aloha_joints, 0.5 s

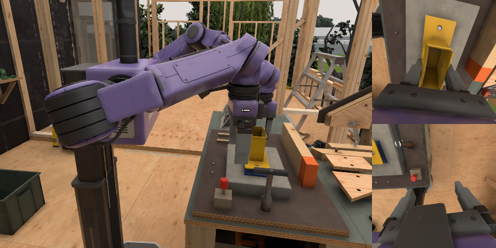R joints 161 80 39 120 -27 -127 82, 393 -354 253, 0 0 -100, 0 -100 0, 94. L joints 131 -12 43 71 -5 -78 -26, 511 -69 174, 0 0 -100, 99 -14 0, 52. Torso joints 773. Base. Camera 291 -894 504, -4 94 -34, 100 4 1
[2.282, -0.214, 0.751, 1.237, -0.083, -1.366, -0.454, 0.55, 2.803, 1.397, 0.683, 2.101, -0.466, -2.215, 1.435, 1.00, 0.773, 0.000, 0.000, 0.000]

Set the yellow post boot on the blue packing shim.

[2.271, -0.217, 0.741, 1.253, -0.100, -1.332, -0.462, 0.45, 2.807, 1.402, 0.682, 2.105, -0.465, -2.220, 1.441, 1.00, 0.774, 0.000, 0.000, 0.000]
